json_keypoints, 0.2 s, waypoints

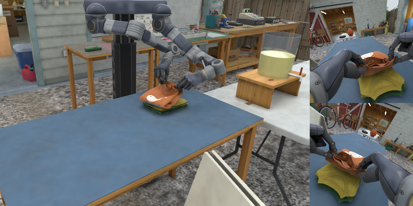R 402 117 116, 42 -8 -91, 47 -83 29, 0, tips 15 41 123, 24 56 125, 6 56 125, -10 43 55, -22 42 50. L 522 167 117, -37 -48 -80, -40 86 -34, 0, tips 21 -43 123, 26 -59 126, 7 -48 122, -10 -43 56, -22 -42 51. Base. Camera 1772 -441 639, -86 32 -41, 33 94 3
{"right": {"points": [352.1, 126.0, 225.1, 397.4, 125.1, 113.5, 407.0, 108.3, 119.4], "thumb": [14.9, 40.6, 123.2], "index": [23.7, 55.6, 124.7], "middle": [6.1, 56.1, 125.2], "ring": [-9.9, 43.0, 55.3], "little": [-22.4, 41.9, 50.4]}, "left": {"points": [566.4, 225.0, 212.5, 518.3, 175.7, 113.7, 526.2, 158.6, 120.4], "thumb": [21.4, -42.9, 123.1], "index": [25.9, -58.6, 126.3], "middle": [6.7, -48.5, 122.2], "ring": [-10.0, -43.4, 55.8], "little": [-21.9, -41.8, 50.8]}, "base": [0.0, 0.0, 0.000]}

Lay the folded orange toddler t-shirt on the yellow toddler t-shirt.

{"right": {"points": [349.0, 133.7, 219.5, 394.0, 131.6, 107.8, 403.4, 115.0, 113.7], "thumb": [16.6, 51.2, 118.8], "index": [22.5, 49.8, 122.6], "middle": [5.7, 49.8, 122.1], "ring": [-10.0, 43.1, 55.0], "little": [-22.1, 42.0, 50.4]}, "left": {"points": [564.9, 228.7, 207.0, 516.0, 179.0, 108.9, 523.8, 161.9, 115.7], "thumb": [19.3, -68.4, 110.1], "index": [20.2, -40.7, 118.9], "middle": [5.2, -41.2, 117.0], "ring": [-10.1, -43.6, 55.4], "little": [-21.2, -41.0, 51.6]}, "base": [0.0, -0.1, 0.000]}
